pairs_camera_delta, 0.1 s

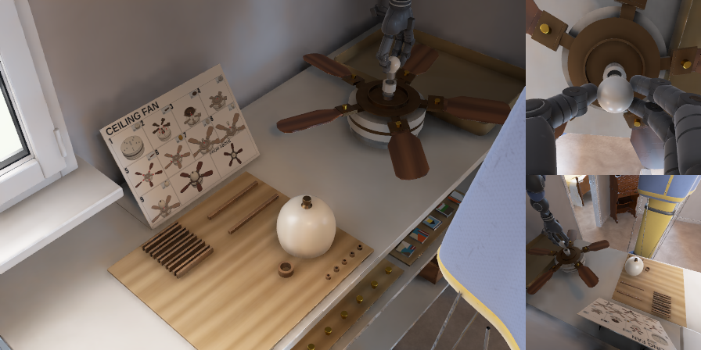R 378 -331 1791, 3 75 67, 65 -52 55, 36, tips 0 -30 176, 15 29 178, -15 29 178. Base. Camera 1996, -3 -75 -66

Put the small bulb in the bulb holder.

position x=-1 y=+1 z=+1 grip=-14 thumb thumb_x=+0 thumb_y=+8 thumb_z=-2 index index_x=+0 index_y=-4 index_z=-2 middle middle_x=+0 middle_y=-6 middle_z=-2 | base forward=+0 left=+0 turn_left=+0.0
